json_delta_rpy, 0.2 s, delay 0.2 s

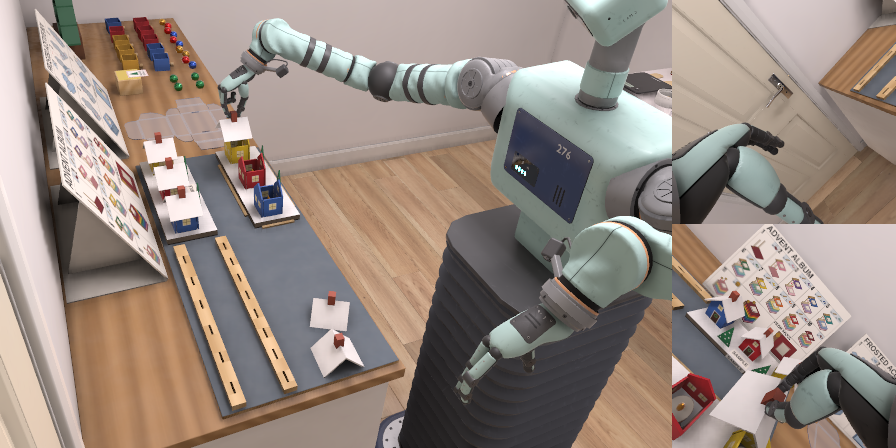R 452 -627 181, 3 1 -100, 100 0 3, 3, tips 13 28 104, 13 49 105, 6 37 53. L 405 315 285, 0 0 -100, -100 0 0, 81, tips 13 10 103, 18 -89 104, 3 -90 105. Base. Camera 813 634 849, -37 -70 -60, -91 41 8

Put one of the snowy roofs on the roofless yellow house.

{"right": {"position": {"x": -7.6, "y": -14.3, "z": -18.3}, "grip": 0.01, "thumb": {"thumb_x": 1.0, "thumb_y": 0.4, "thumb_z": 0.1}, "middle": {"middle_x": 0.0, "middle_y": 0.9, "middle_z": -1.0}}, "left": {"position": {"x": -0.1, "y": -0.4, "z": 0.1}}}
